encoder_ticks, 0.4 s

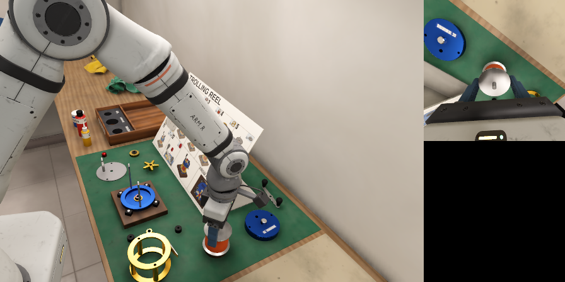R joints -11 29 114 0 37 44, 532 89 873, 0 0 -100, -56 -83 0, 68. Torso joints 471. Base. Camera 365 -366 1450, 23 80 -55, 97 -23 7
1928,2382,3347,2052,2464,2552,68,471,0,0,2048

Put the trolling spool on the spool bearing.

1889,2276,3356,2051,2559,2591,58,471,0,0,2048
